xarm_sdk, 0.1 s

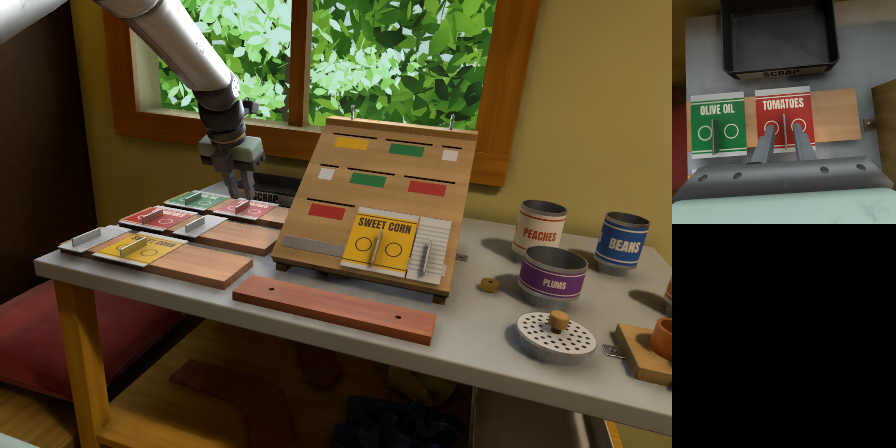R 780 180 57, 39 0 -92, 0 -100 0, 26. Base. Camera -10 -257 326, 90 27 -34, 31 -95 6
arm.set_servo_cartesian([780.3, 180.3, 56.8, 179.9, -22.7, -0.1])
arm.set_gripper_position(199)
base.move(0.0, 0.0, 0.0)

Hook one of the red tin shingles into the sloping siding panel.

arm.set_servo_cartesian([781.0, 179.6, 40.8, 180.0, -22.7, -0.1])
